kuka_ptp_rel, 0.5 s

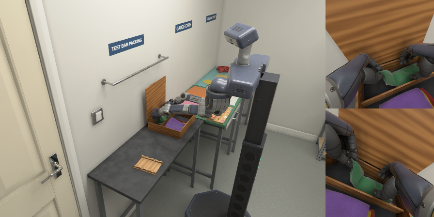R joints 15 24 -6 63 27 -41 -20, 630 -235 872, 20 19 -96, 98 1 21, 41, tips 15 19 124, 21 75 125, 4 75 125, -13 76 122, -28 78 110. L joints -54 52 78 43 -15 -24 -12, 630 -132 893, 13 -49 -86, -99 -2 -14, 0, tips 14 -43 124, 23 -54 127, 4 -49 125, -12 -47 121, -28 -49 109. Torso joints 707. Base. Camera -185 1228 1831, 44 -76 -48, -86 -50 1

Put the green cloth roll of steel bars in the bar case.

R: PTP_REL {A1 -5.72, A2 -2.13, A3 1.98, A4 11.78, A5 -21.57, A6 -7.98, A7 26.56}
R: GRIP(41.6)
L: PTP_REL {A1 0.12, A2 0.34, A3 0.65, A4 -0.55, A5 -4.76, A6 1.15, A7 2.12}
L: SET_thumb({thumb_x -2.3, thumb_y 16.1, thumb_z 13.3})
L: SET_index({index_x 2.1, index_y -9.3, index_z 7.3})
L: SET_middle({middle_x -0.8, middle_y -4.7, middle_z 3.7})
